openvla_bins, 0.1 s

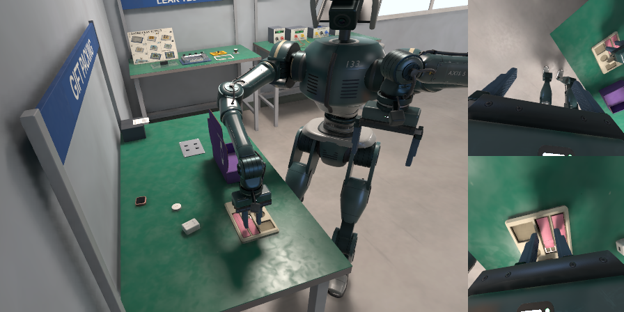R 57 208 953, 5 85 53, -95 21 -23, 31. L 354 -5 728, 6 85 53, -84 -24 48, 110. Base. Camera 718, -6 -85 -53

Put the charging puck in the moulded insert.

111 122 133 128 128 128 139 128 128 128 128 128 128 255 128 128 128
